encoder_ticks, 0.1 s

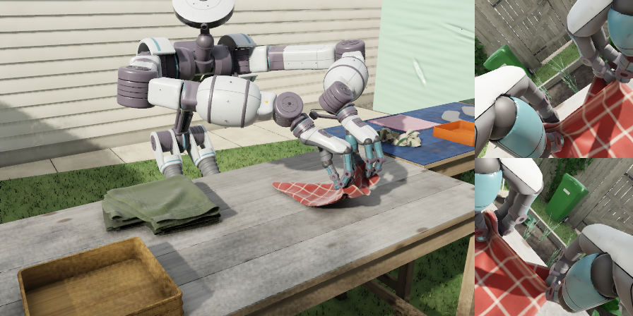R joints 123 29 -99 84 56 -44 47, 938 5 918, 21 4 -98, 88 42 20, 0, tips 23 58 152, 30 75 154, 6 59 152. L joints 128 40 -105 95 45 -58 73, 911 141 918, 21 4 -98, -98 2 -21, 0, tips 23 -50 151, 29 -70 154, 6 -70 153. Torso joints 367. Base. Camera 1739 -795 1383, -81 48 -33, 51 86 -2
3453,2376,919,3008,2687,1551,2581,0,23,58,152,30,75,154,6,59,152,3500,2498,856,3134,2559,1392,2876,0,23,-50,151,29,-70,154,6,-70,153,367,0,0,2048

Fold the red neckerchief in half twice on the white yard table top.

3454,2378,919,3011,2686,1550,2582,0,25,83,139,29,59,148,6,54,149,3501,2499,856,3135,2563,1391,2874,0,25,-73,141,29,-53,147,6,-63,150,367,0,0,2048
